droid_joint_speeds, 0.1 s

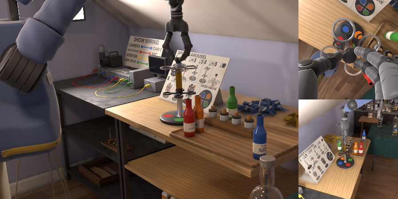R joints 142 -11 -137 87 -30 53 -124, 750 214 311, 0 1 -100, 76 -65 -1, 24, tips 0 -24 176, 15 22 178, -15 23 178. Torso joints 580. Base. Camera 169 -1652 663, 22 94 -27, 97 -24 -6

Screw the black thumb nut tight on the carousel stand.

[-0.21, 0.11, 0.35, -0.11, -0.75, -0.10, 1.75, 0.95, 0.000, 0.009, -0.002, 0.000, 0.000, 0.000, 0.000, 0.000, 0.000, 0.000, 0.000, 0.000, 0.00]
